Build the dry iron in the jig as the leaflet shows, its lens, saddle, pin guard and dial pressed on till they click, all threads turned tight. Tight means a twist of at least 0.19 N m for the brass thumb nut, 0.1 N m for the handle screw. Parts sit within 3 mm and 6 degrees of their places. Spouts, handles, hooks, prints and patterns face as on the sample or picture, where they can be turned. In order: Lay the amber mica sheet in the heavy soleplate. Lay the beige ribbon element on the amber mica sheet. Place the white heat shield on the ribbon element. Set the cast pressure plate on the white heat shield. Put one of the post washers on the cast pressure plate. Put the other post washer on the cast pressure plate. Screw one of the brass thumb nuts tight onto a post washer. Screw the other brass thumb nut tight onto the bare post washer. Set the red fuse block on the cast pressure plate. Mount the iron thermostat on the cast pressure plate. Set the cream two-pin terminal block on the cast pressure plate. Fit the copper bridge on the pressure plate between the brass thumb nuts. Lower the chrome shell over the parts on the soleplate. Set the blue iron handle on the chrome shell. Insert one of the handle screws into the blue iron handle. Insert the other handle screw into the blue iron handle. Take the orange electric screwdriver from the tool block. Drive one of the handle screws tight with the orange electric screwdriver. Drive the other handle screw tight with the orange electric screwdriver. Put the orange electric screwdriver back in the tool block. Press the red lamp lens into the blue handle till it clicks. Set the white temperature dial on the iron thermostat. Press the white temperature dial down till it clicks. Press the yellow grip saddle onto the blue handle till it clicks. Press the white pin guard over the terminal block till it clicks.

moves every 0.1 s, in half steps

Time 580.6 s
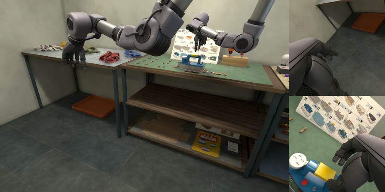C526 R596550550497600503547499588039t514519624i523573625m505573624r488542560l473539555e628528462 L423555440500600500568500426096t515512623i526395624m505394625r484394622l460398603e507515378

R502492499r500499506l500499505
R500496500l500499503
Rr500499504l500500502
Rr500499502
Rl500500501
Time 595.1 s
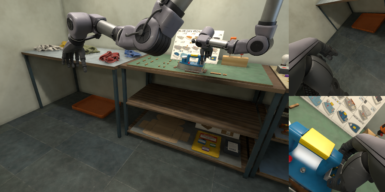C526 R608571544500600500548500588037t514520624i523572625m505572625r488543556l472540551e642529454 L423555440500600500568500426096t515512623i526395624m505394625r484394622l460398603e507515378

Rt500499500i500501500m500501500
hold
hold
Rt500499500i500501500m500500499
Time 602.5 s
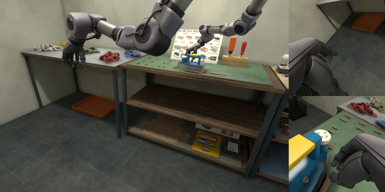C526 R593575571491596474405500533011t515534624i522560625m505560625r489540566l473537559e644508504 L423555440500600500568500426096t515512623i526395624m505394625r484394622l460398603e507515378

R500458500t500498500i500502500m500502500
R500432500t500494500i501506500m500506500
R499414498t500491500i501509500m500509500
R495414494501508498500t500489500i501511500m500511500
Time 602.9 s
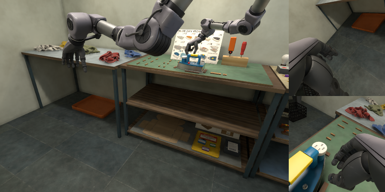C526 R592561571491596474405500533022t515529624i522565625m505565625r489540566l473537559e651507503 L423555440500600500568500426096t515512623i526395624m505394625r484394622l460398603e507515378

R495426490501518496500t500489500i501511500m500511500
R492446485501528496500t500489500i501511500m500511500
R489462482501536496500t500488500i501511500m500511500
R489476480502538494500t500489500i501510500m500510500
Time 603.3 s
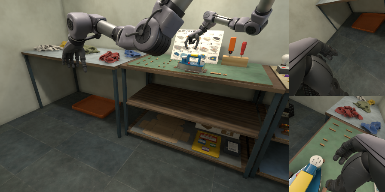C526 R591549568490597477413503550049t515515624i523579625m505579625r489540566l473537559e659508499 L424555440500600500568500426096t515512623i526395624m505394625r484394622l460398603e507515378

R487484480502538494500
R487486482502538494500
R489486482502536494500t500499500
R491486483502536494500
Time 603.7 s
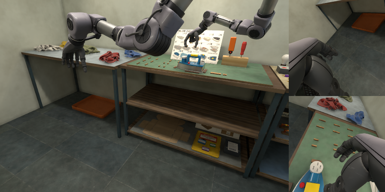C526 R588546564489598482430505571062t515508624i524585625m505585625r489540566l473537559e660513493 L423555439500600500568500426096t515512623i526395624m505394625r484394622l460398603e507515378

R489486482502538494500
R487488482502538492500
R487488482502536492500
R489486482502536492500
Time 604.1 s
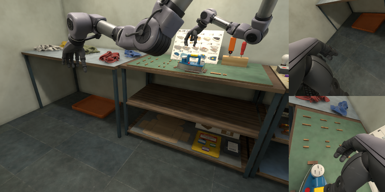C526 R586543561488598487452506588062t515508624i524586625m505586625r489540566l473537559e652519485 L423555439500600500568500426096t515512623i526395624m505394625r484394622l460398603e507515378

R489486482502538492500
R487486482502536492500
R487488482502536494500
R488486484502536492500
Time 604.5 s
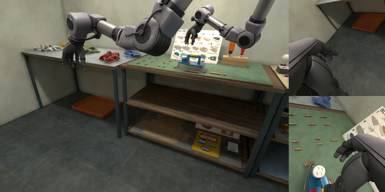C526 R583540557490599491478507597062t515508624i524586625m505586625r489540566l473537559e638524478 L423555439500600500568500426096t515512623i526395624m505394625r484394622l460398603e507515378

R489486482502536492500
R487486482502536492500
R487488482502536492500
R489488482502538492500
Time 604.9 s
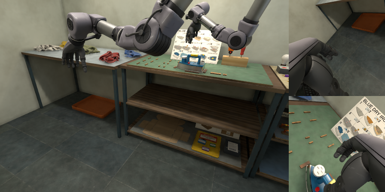C526 R581537554493600495505505600062t515508624i524586625m505586625r489540566l473537559e623525471 L423555440500600500568500426096t515512623i526395624m505394625r484394622l460398603e507515378

R488486484502538492500
R488486484502536492500
R486486483502536492500
R488488484502532494500
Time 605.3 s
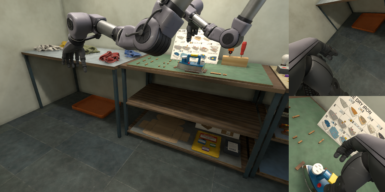C526 R579534550497600498532503595062t515508624i524586625m505586625r489540566l473537559e610523466 L423555440500600500568500426096t515512623i526395624m505394625r484394622l460398603e507515378

R489490486502530494500
R493492490501522496500
R496496493501512496500
R499498498501506498500
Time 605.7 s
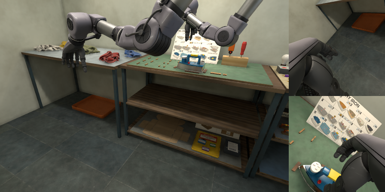C526 R577532548499600500547500588062t515508624i524586625m505586625r489540566l473537559e604521465 L423555440500600500568500426096t515512623i526395624m505394625r484394622l460398603e507515378

R500500500
hold
hold
hold
